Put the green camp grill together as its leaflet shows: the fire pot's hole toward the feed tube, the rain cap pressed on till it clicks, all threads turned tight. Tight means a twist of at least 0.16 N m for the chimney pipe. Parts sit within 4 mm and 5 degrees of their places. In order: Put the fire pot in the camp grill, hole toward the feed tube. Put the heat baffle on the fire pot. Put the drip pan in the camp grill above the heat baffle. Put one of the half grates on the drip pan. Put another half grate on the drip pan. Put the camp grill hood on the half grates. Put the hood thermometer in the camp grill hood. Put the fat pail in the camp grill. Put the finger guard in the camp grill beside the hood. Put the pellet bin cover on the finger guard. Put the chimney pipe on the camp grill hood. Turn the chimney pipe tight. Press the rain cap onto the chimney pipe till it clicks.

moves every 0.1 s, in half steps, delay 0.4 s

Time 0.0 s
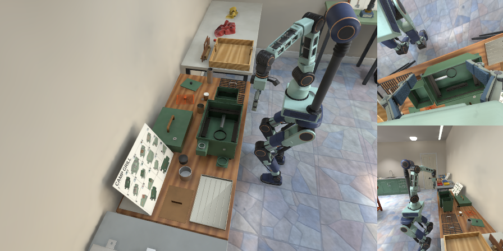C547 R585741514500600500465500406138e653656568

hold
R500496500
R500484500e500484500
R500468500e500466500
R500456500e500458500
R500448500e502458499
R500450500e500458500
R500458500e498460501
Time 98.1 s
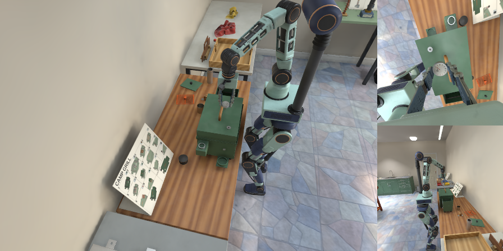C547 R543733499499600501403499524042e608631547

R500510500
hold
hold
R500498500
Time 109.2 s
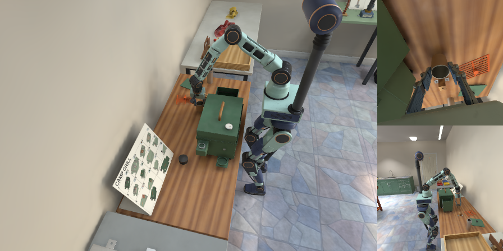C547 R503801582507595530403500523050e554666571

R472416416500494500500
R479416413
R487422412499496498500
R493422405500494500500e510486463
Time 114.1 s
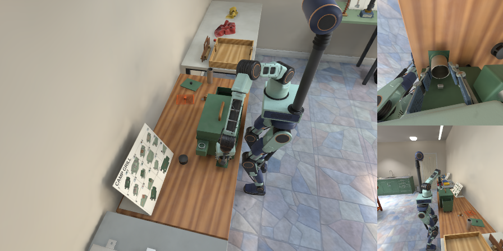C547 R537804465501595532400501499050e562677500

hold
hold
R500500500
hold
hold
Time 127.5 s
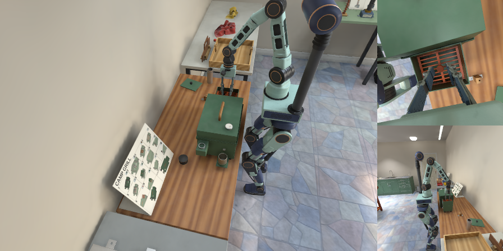C547 R551769576498598480403503525044e606633568

R436512598513494499500
R434522599513494499500
R435528596513494499500
R436532594513494501500
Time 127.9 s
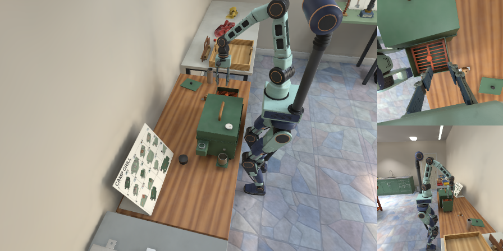C547 R540759591501599487402503521048e601636574

R438536593513494501500
R437542591513494501500
R437546591513494501500
R439548590513494501500
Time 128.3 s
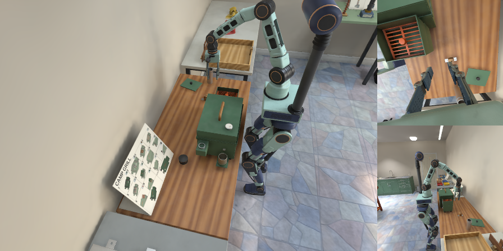C547 R526764613502600496401503517048e588645586

R440552588513494501500
R440558588514494502500
R440562583512492503500e455584537
R443568580512492501500
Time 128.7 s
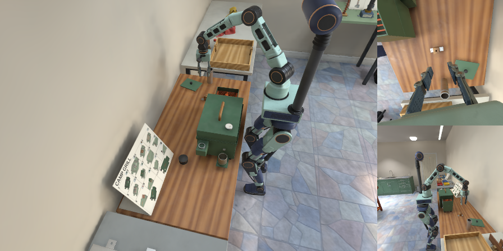C547 R513773632503600504401503513048e575659596

R449574577512494501500
R456578563512494503500
R464580551512494503500
R475570533510496502500
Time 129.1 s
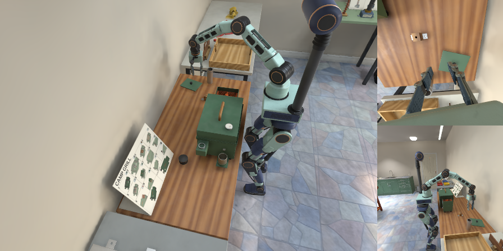C547 R500785651503599512400502508048e564679604

R487554515
R493530505503498503500
hold
hold
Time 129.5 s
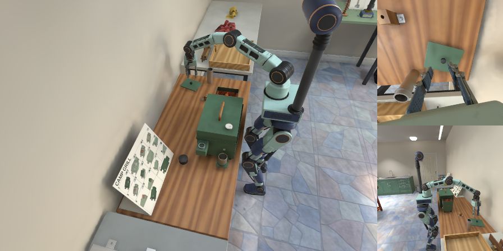C547 R491802664502598519400501505048e557700607

R500500500
hold
hold
hold
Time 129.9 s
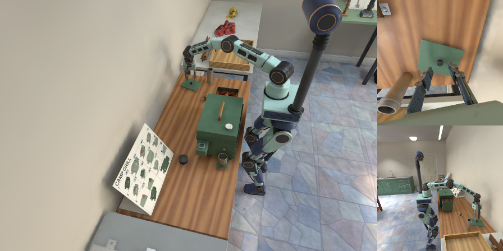C547 R490807666501598520400500504048e556702607

R499512503
R499526507
R501538506
R501538502
R500532500
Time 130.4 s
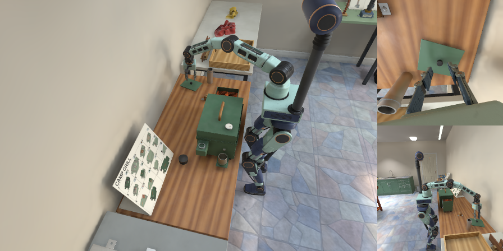C547 R490807666501598521400500504048e556703607

R499524498
R500514500
hold
hold
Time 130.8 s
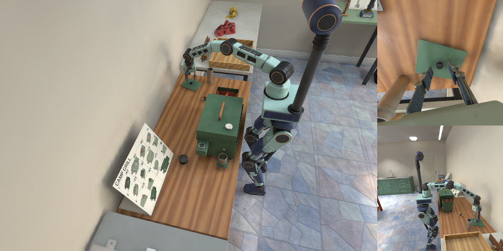C547 R490815667501598520400500504048e555710608

hold
R500500500502500499460
R500500500502500499460
R499500498500500500460
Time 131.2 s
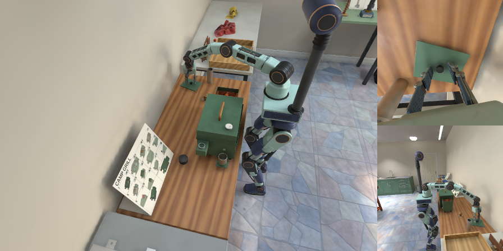C547 R490818667501598521400500504048e555711608

R500500500500500500464
R500500500
hold
hold
hold
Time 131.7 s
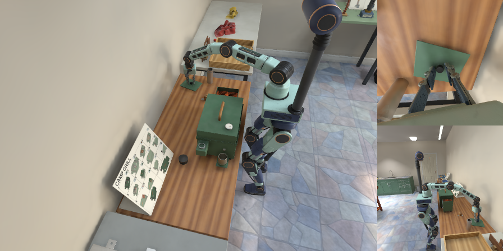C547 R490818667501598521400500504021e554711607

hold
hold
R500474500
R500446500
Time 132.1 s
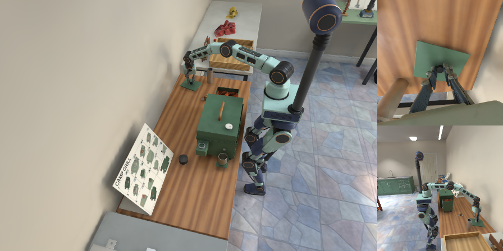C547 R490818667501598521400500504021e554711607

R498414501
R500396500
R501380502e520432500
R500376500
R501378502498502501500
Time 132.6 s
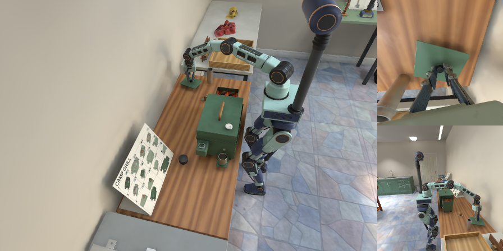C547 R490807667501598522400500504021e555703607

R501378502
R500376500
R500376500
R497378499
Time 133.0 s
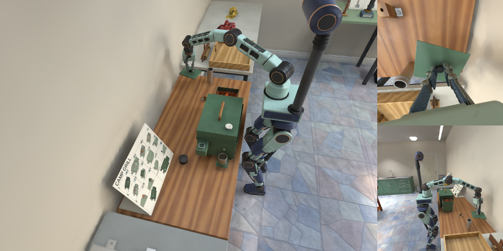C547 R490781667501598521400500504021e560688605

R497382499499494498500
R493388494501480497500
R487398490502466499500
R483412481500454500500
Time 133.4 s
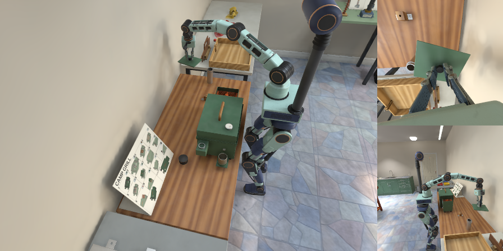C547 R490754667500598521400499504021e562680603

R480426474500448500500
R481440467500444500500
R487448460499438498500
R494458457499436498500
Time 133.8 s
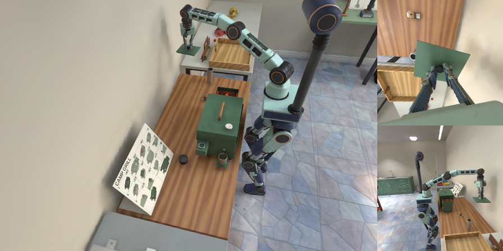C547 R488731664496598521402500480021e562677601

R500466454498436501500
R506474449498436501500
R513480446498438501500e554448498
R520486445500438500500e556454499
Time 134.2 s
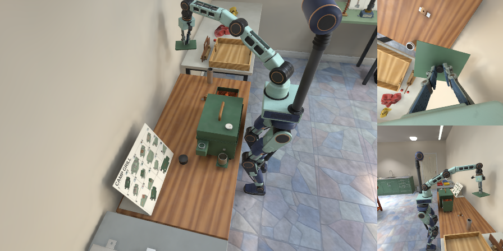C547 R485720656488598517421501439021e566669598

R526488445500438500500e555458495
R531494441497438499500e552462494
R537498440497438499500
R540502443497442499500
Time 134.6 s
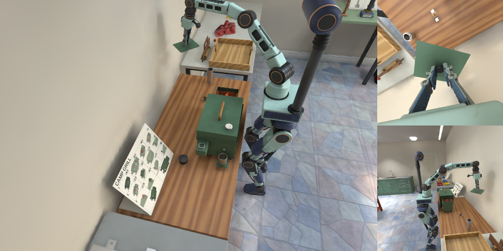C547 R487715644480598510459501409021e578657597

R546504440497444499500
R548506441500444500500
R553510442500444500500
R557514440497446499500
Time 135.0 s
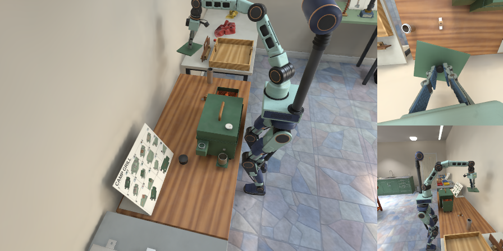C547 R495715631478598500505501400021e590649595

R559516441497446499500
R562518442499448498500
R565518443499450498500
R565520443499450498500
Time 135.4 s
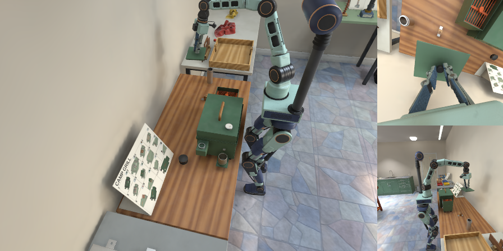C547 R506718618479597491545501411021e601642591

R567524444497450499500e537482470
R567528444497452499500e536484467
R570532445500452500500e531482456
R571532447500454500500
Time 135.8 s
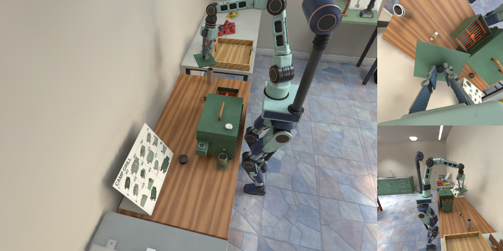C547 R520723605484598484576502435021e610637583

R572536446499454498500
R571542449499456498500
R570546451499458498500
R571552453500456500500
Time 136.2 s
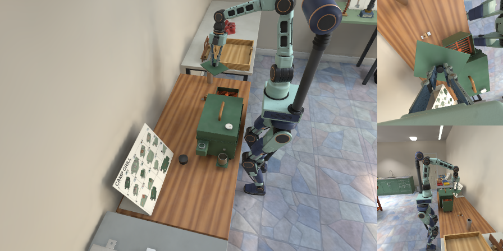C547 R535730594490598480594502466021e617633573

R565556458500458500500
R555564465499462498500
R545570474499466498500
R529562483498474501500
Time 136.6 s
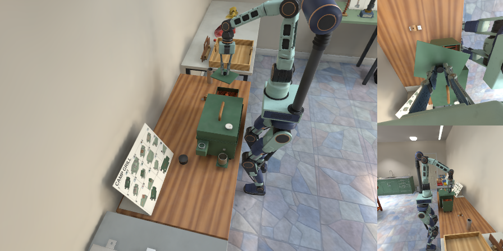C547 R551741583498598478600502499021e617630557

R514546492500484500500
R503526497
R500508500500498500500
hold
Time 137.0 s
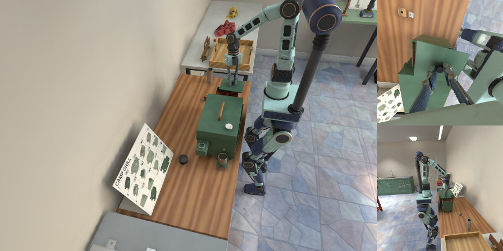C547 R561755577504597478597502524021e618630562

hold
hold
hold
hold
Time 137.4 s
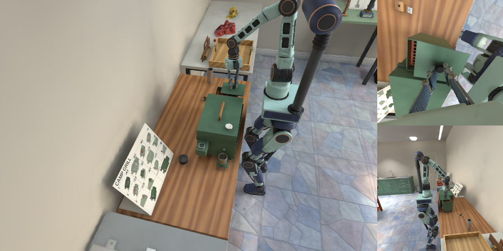C547 R562759576505597478596501527021e618631568

R488504499502500499500
R475508498505500496500
R462512499508502492500
R457514502508502492500
R468520501507500495500
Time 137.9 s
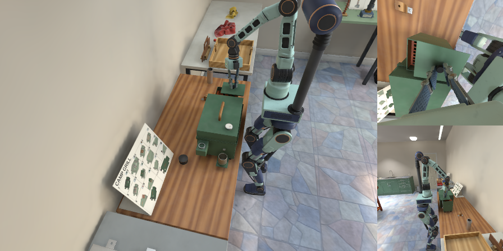C547 R561759576505598479596501527021e618632569

R483522501504500498500
R492514497
R491506495
R491504495
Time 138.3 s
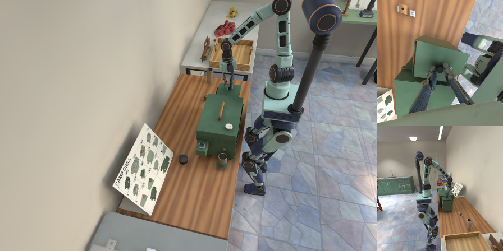C547 R553763576511598484596494526021e611636581

R494504496497500503500
R497506499495500509500
R501508502492502512500
R502506504495502509500
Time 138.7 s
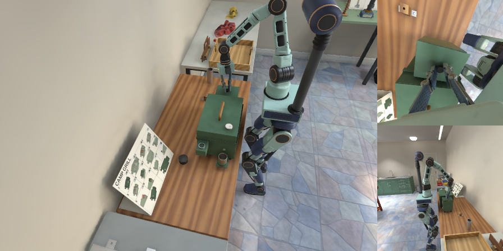C547 R551765575510598484596494526021e608637584

R503504503497502503500
R503504503
R503504501500500500500
hold
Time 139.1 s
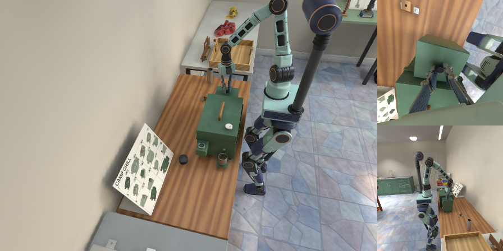C547 R551767576504598480596501526021e611637585

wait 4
R503504501500500500517
R503502501
hold
hold
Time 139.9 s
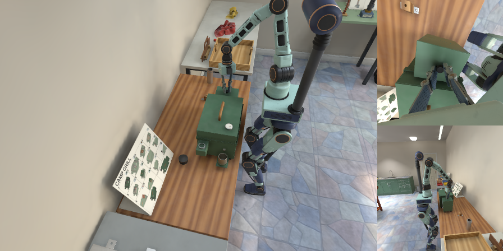C547 R552767576504598480597501526021e611637585

hold
hold
hold
R500476500
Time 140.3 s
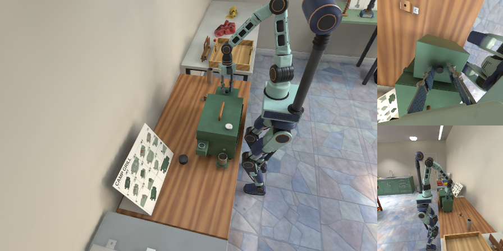C547 R552767576504598480597501526038e611637586

R498452505500500500538e526484469
R491450535503506501500
R483462571504514500500
R477482597504518500500
R475500612506518499500
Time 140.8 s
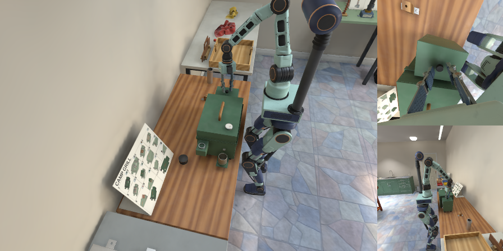C547 R552762576504598480597502526038e614636582

R473512617509516500500
R472518615509516500500
R474520614506516499500
R475524616508514499500
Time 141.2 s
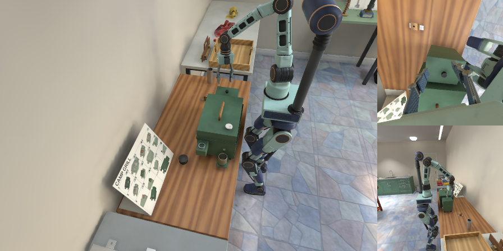C547 R547757596501599483599501514076e615638587

R474526614509514500500
R472528611509516500500
R474530614509516500500
R473532612509514500500
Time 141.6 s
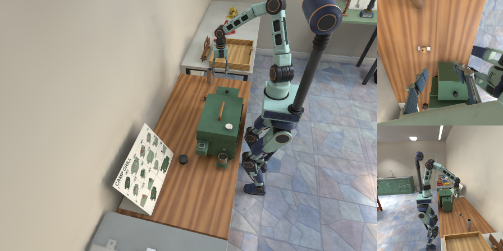C547 R541761622500599487600500503076e610646601

R472536611509516500500
R473540608511516500500
R475544601510514498500
R479546590508514499500
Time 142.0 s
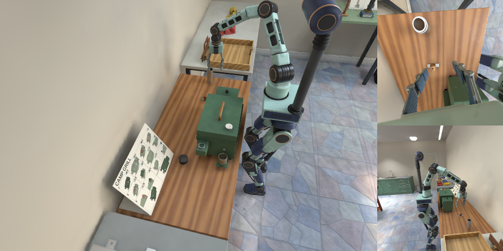C547 R535768646499600492600500491076e603658613

R483544566507512501500
R489538540507508501500
R492522517504504500500
hold
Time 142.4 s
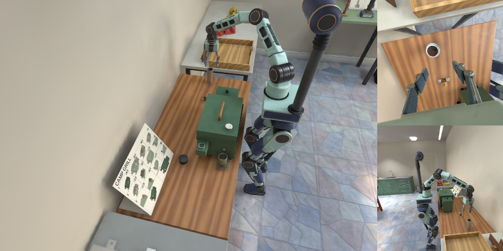C547 R530777668500600497598499479076e595673622

hold
hold
hold
hold
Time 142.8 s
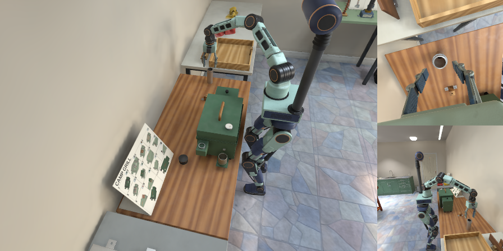C547 R529782674500600499597500475076e592678624

hold
R503508507503502501500
R506520513
R505530511e501522513
R502536504e499524513
